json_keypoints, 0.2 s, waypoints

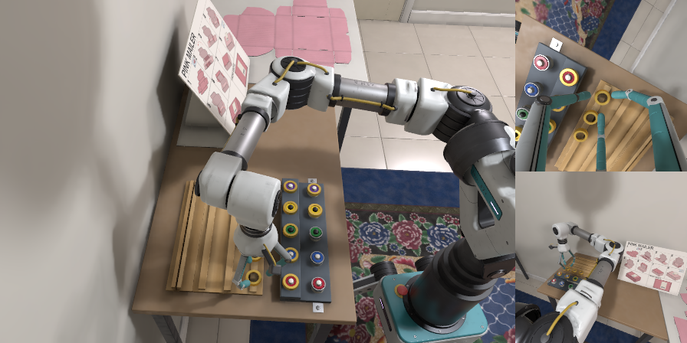R 589 11 53, -1 0 -100, 98 -21 -1, 48, tips 0 -30 199, 26 15 199, -26 15 199. Camera 651 394 907, -10 -61 -79, -99 14 2
{"arm": {"points": [589.5, 11.7, 173.0, 555.5, 18.6, 53.2, 621.6, 4.2, 52.7], "thumb": [0.0, -30.0, 199.2], "index": [26.4, 15.0, 199.4], "middle": [-26.3, 15.5, 199.2]}}

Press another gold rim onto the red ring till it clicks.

{"arm": {"points": [590.5, 11.5, 171.0, 557.1, 18.5, 51.1, 623.5, 3.9, 51.0], "index": [26.1, 14.7, 199.3], "middle": [-26.3, 15.6, 199.1]}}
